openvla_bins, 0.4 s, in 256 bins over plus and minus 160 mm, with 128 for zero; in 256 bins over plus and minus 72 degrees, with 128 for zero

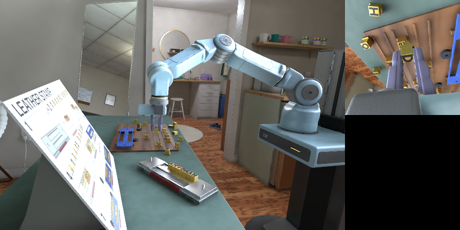R -54 48 817, -4 98 22, -100 -2 -10, 15. Base. Camera 312, 4 -98 -21

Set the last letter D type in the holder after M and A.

148 147 46 130 86 119 0 128 128 128
